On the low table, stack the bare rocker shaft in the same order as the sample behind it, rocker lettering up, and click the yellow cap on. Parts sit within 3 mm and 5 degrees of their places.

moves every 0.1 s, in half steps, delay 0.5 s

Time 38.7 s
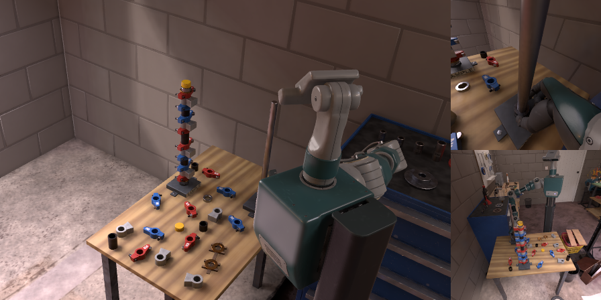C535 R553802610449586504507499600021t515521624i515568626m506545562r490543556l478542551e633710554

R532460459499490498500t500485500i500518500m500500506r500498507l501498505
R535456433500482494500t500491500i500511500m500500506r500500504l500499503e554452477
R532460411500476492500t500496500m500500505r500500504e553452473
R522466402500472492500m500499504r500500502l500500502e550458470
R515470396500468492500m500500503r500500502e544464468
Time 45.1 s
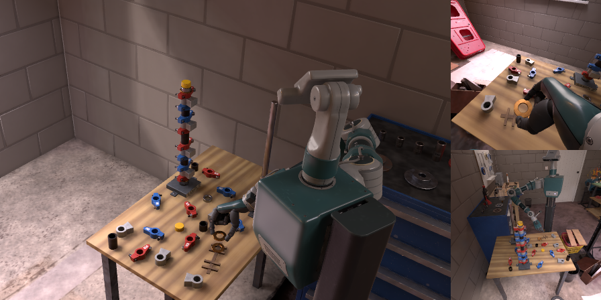C535 R513779543473587459416499554024t515519624i514572625m506545562r490542556l478542551e619697565

R550422545500522500500
R553424543500518500500
R555424542501516498500
R555424542501514498500
R555424542500510500500
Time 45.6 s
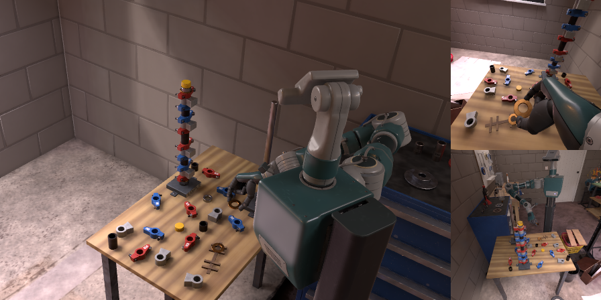C535 R526755559461587469438500578024t515519624i514572625m506545562r490542556l478542551e638685557

R556426544500508500500
R556424546500506500500
R555426550500504500500
R552426551
R550428555
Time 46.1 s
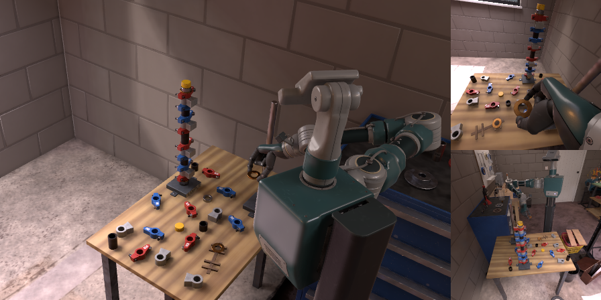C535 R539736570457587475449500586024t515519624i514572625m506545562r490542556l478542551e654679543

R544430559
R538432566
R532432573500498500500
R523436577500496500500
R516440579
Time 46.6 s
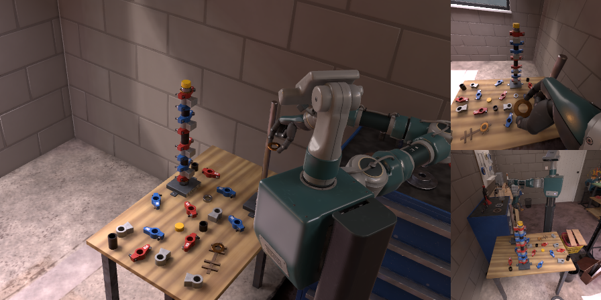C535 R554717584456587477452500588024t515519624i514572625m506545562r490542556l478542551e661680535

R506448572e465470536
R497458557500504500500e469470531
R486476529502510501500
R478494506502510501500
R483500495
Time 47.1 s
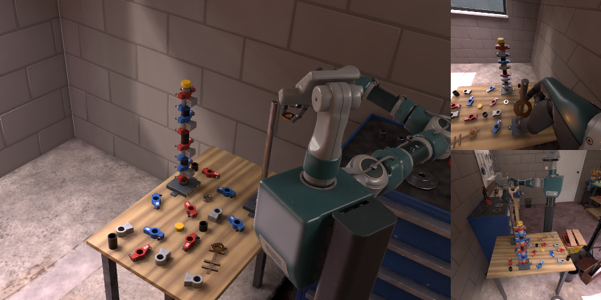C535 R563699604456586475451500587024t515519624i514572625m506545562r490542556l478542551e656676541

R491500494500502500500
hold
hold
R484500491
R469500485500502500500
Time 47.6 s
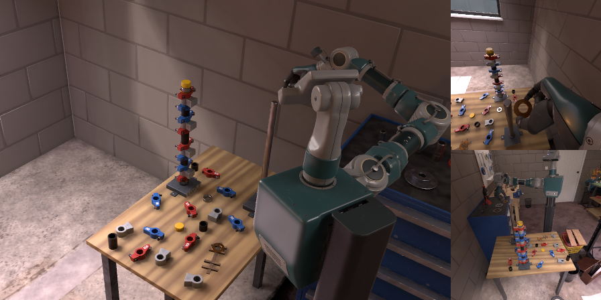C535 R561692614455586478455500589024t515519624i514572625m506545562r490542556l478542551e651672546

R460504481
R463506482500500500500
R475508487t500514497i503485497r500501499
R486506492
R495508495
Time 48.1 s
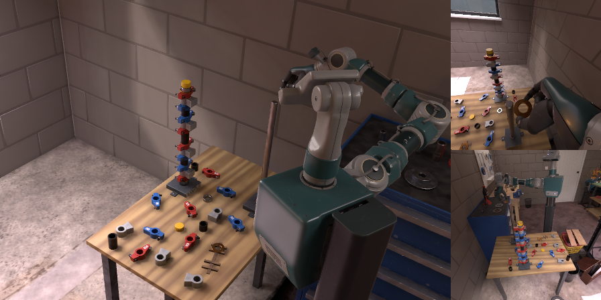C535 R559693614455586478456500590024t515519624i514572625m506545562r490542556l478542551e650671547

R499510496
R499512496
R499518496500502500500
R499536496500506500500
R501558496500512500500
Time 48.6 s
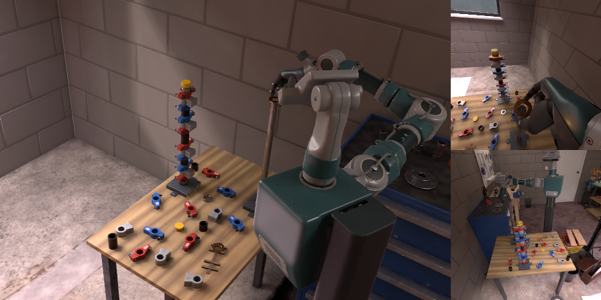C535 R552695611454586478456500590024t514519624i516571625m506545562r490543556l478542551e648671549

R501582496500516500500
R499600496500518500500
R499608496500518500500e505514495
R499608496502518501500t502515497i501487497e502510499
R500604494502520501500
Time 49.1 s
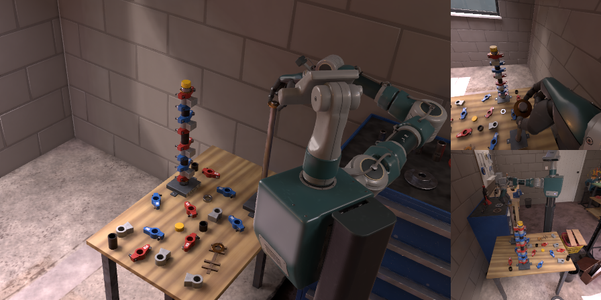C535 R552702611454586479459500591024t514519624i516571625m506545562r490543555l478542551e649673548

R500606494500520500500
R499608496500518500500
R499608496500518500500
R501606496500518500500
R501606496502516501500
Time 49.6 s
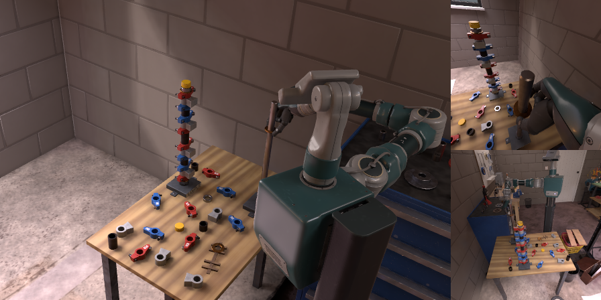C535 R552729611451586487474500597024t514519624i516571625m506545562r490543555l478542551e650677547

R499606496502516501500
R499606496500516500500e468546520
R499606496500516500500t502515498e464550519
R501604496502514501500
R501598496502512501500
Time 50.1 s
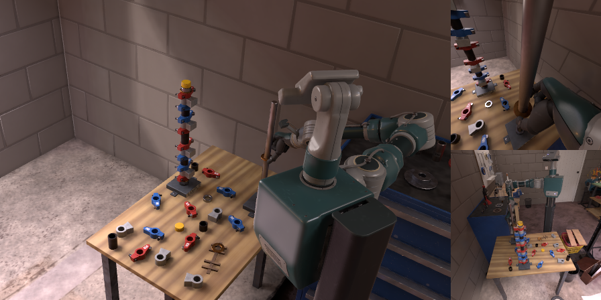C535 R552761610449586496492500600024t514519624i515571625m506545562r490543555l478542551e645685552

R501586496500510500500
R499562498
R499540498502504501500
R499522498
R499514498
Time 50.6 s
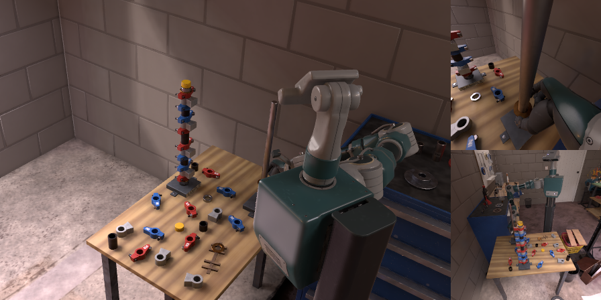C535 R552790610449586502504500600024t515519624i515571625m506545562r490543555l478542551e636700556

R501506498
hold
hold
hold
R499500498t501508499i501493499
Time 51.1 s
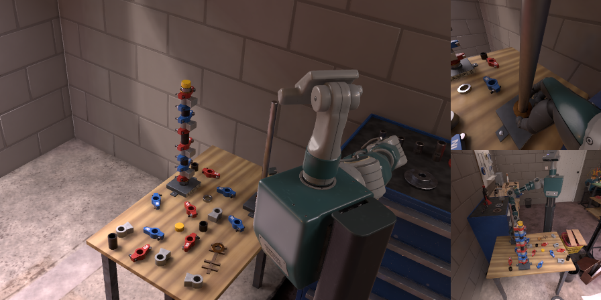C535 R552801610449586504508500600024t515519624i515571625m506545562r490543555l478542551e632708556

R497498495t499500500i500500501
Rt500499500i500501500
R499498498t500498500i500501500
Rt500498500i500501499
R501494498t500497500i500502500
R507482498t500492500i500509500m500499504r500498504l500499503
R515464498499502498500t500491500i500511500m500499506r500499503e516466502
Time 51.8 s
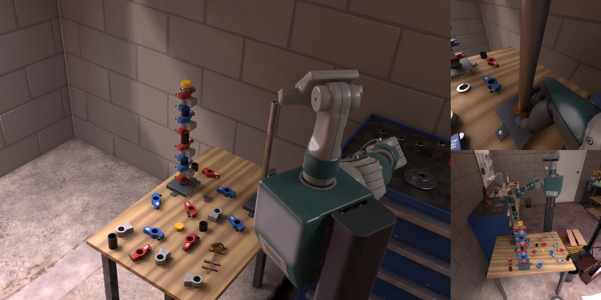C535 R552801610449586504508500600027t515518624i515574626m506545562r490543555l478542551e632708556

R518436496m500501507r500498507l501498506
R517412498501504498500t500497500m500500506r500499504l501499503
R516400500499504496500m500500505
R515398504500502494500m500499504r500500502l500500502
R524402511499502496500
R539406517499502496500r500500502e543452472
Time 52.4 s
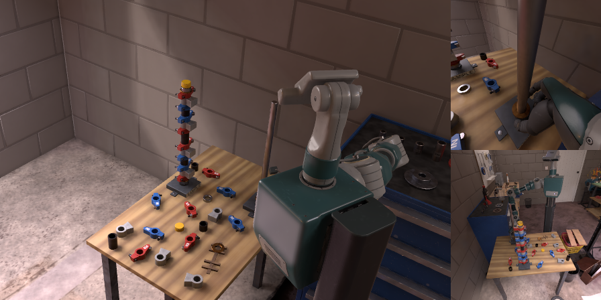C535 R555794610450586504508500600041t515508624i515584625m506544568r490541560l478540554e636702555

R554416521r500500502l500500502e544456466
R566426524
R572434524500502500500r500500502
R571438519501506502500l501500501
R558448507501510504500
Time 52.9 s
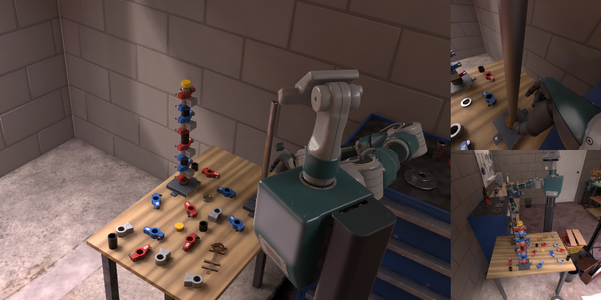C535 R560770612453588505512500599042t515507624i515585625m506543574r490541564l478539558e647688550

R540462496501514504500
R518478494501510504500
R503492497
hold
hold
